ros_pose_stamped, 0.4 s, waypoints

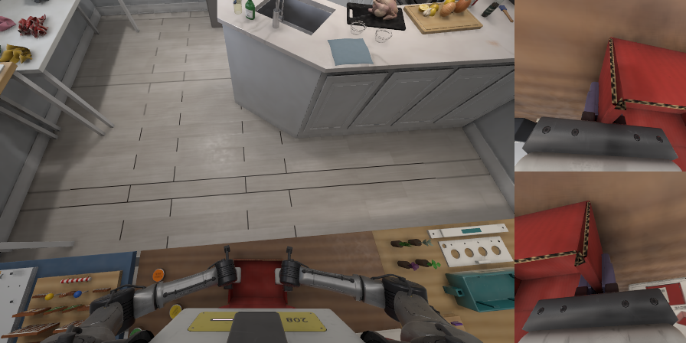R 51 -121 46, -28 0 -96, 0 -100 0, 9. L 55 114 35, -25 0 -97, -1 -100 0, 9. Base. Head 0 69. Camera 216 0 924, 36 0 -93, 0 -100 0
right_pose: {position: {x: 0.0511, y: -0.1209, z: 0.0464}, orientation: {x: -0.990, y: 0.002, z: 0.139, w: 0.001}}
right_gripper: {position: 0.0087}
left_pose: {position: {x: 0.0553, y: 0.1144, z: 0.0348}, orientation: {x: 0.992, y: -0.003, z: -0.127, w: 0.001}}
left_gripper: {position: 0.0095}
base: {forward: 0.0000, left: 0.0000, turn_left: 0.000}
head: {pan: 0.002, tilt: 1.199}

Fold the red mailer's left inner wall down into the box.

right_pose: {position: {x: 0.0507, y: -0.1219, z: 0.0251}, orientation: {x: -0.990, y: 0.002, z: 0.139, w: 0.000}}
right_gripper: {position: 0.0083}
left_pose: {position: {x: 0.0540, y: 0.1152, z: 0.0302}, orientation: {x: 0.990, y: -0.005, z: -0.137, w: 0.000}}
left_gripper: {position: 0.0083}
base: {forward: 0.0000, left: -0.0001, turn_left: 0.000}
